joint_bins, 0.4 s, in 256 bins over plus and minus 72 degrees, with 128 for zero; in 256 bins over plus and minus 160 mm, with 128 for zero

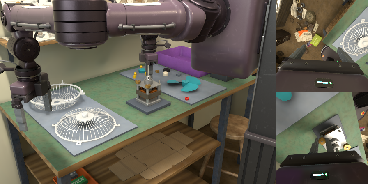R joints 96 37 -111 104 -72 0 105, 454 -153 127, 0 0 -100, -78 63 0, 24. L joints 113 76 -117 93 -84 5 125, 443 462 196, 0 0 -100, 33 -95 0, 110. Torso joints 779. Base. Camera -218 866 589, 54 -74 -41, -81 -58 -1

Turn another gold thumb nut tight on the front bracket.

126 128 131 127 125 127 212 0 128 128 128 128 128 128 128 255 127 128 128 128
